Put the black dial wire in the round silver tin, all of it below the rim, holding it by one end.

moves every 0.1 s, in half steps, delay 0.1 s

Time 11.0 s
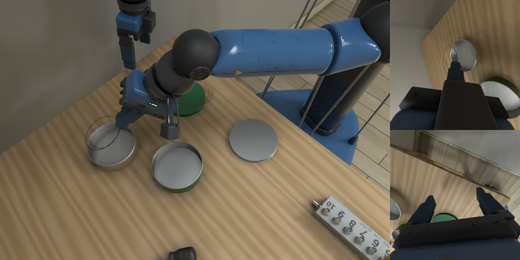C561 R459640386486599492525511596094e535595429 L458628327431572494572570506000e577591344

L504536497503500468500
L501544498503500463500
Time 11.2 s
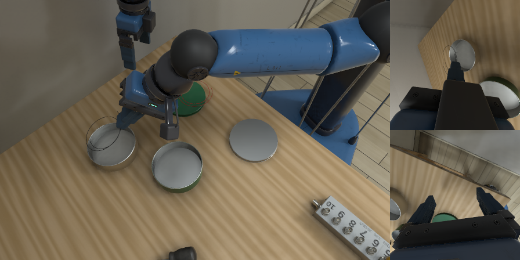C561 R459640386486599492525511596094e535595429 L458629327435575495575566507000e575590344

L500548500504500462500
L500546500502500465500
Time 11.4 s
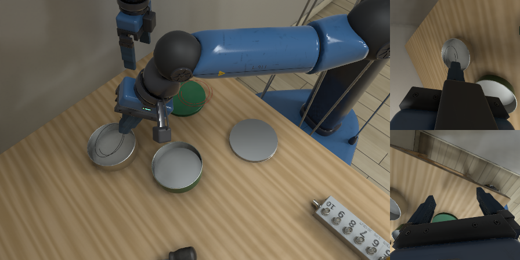C561 R459640386486599492525511596094e535595429 L458635327446584495584555508000e569586343

L500542500503500472500
L497538496502500483500
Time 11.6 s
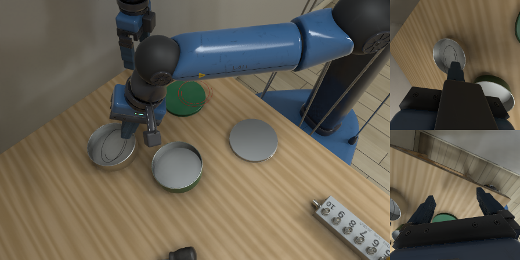C561 R458641386486599492525511596094e535595429 L458640327458591496590542508000e562581342

L490534493
L485530495
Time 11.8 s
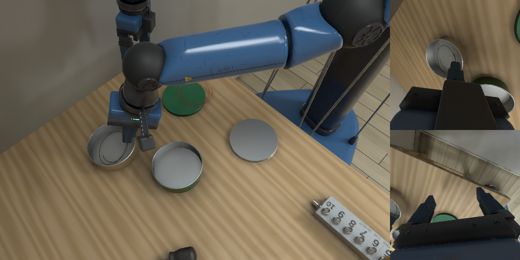C561 R458641386486599492525511596094e535595429 L458644326464593497593536508000e556577341

L484524496
L489514499
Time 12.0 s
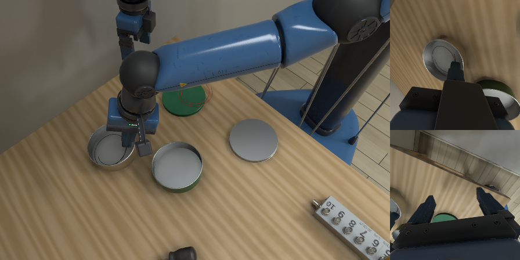C561 R459640386486599492525511596094e535595429 L456648326465594497593535508000e553574340

hold
hold
